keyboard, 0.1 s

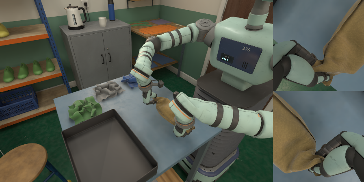R 98 494 574, 69 58 43, -49 82 -31, 0, tips 11 31 105, 17 42 105, 2 41 105. L 205 493 396, 70 57 43, 53 -82 24, 0, tips 13 -29 105, 18 -42 105, 4 -40 105. Base. Camera 576, -1 60 80, 100 1 0

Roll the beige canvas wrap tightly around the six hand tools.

R> a1 r1 s1 k2 j3 L> a1 r1 s1 k2 j3
